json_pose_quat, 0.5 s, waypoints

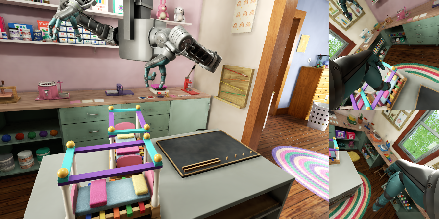R 544 49 517, 0 0 -100, 100 0 0, 96, tips 15 -12 123, 21 106 124, 4 106 125, -13 107 122. L 394 445 347, 0 0 -100, -36 93 0, 29, tips 15 -17 124, 15 -77 125, 6 -44 75, -10 -41 66. Base. Camera 1006 909 507, -79 -51 -34, -56 82 6
{"right": {"position": [0.544, 0.049, 0.517], "rotation": [0.000, -0.707, -0.707, 0.000], "gripper": 0.096, "thumb": [0.015, -0.012, 0.123], "index": [0.021, 0.106, 0.124], "middle": [0.004, 0.106, 0.125], "ring": [-0.013, 0.107, 0.122]}, "left": {"position": [0.394, 0.445, 0.347], "rotation": [0.000, -0.181, 0.983, 0.001], "gripper": 0.029, "thumb": [0.015, -0.017, 0.124], "index": [0.015, -0.077, 0.125], "middle": [0.006, -0.044, 0.075], "ring": [-0.010, -0.041, 0.066]}, "base": [0.000, 0.000, 0.000]}

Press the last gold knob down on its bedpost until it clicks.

{"left": {"position": [0.392, 0.450, 0.352], "rotation": [-0.001, -0.181, 0.984, 0.006], "thumb": [0.015, -0.016, 0.124], "middle": [0.006, -0.044, 0.074]}}
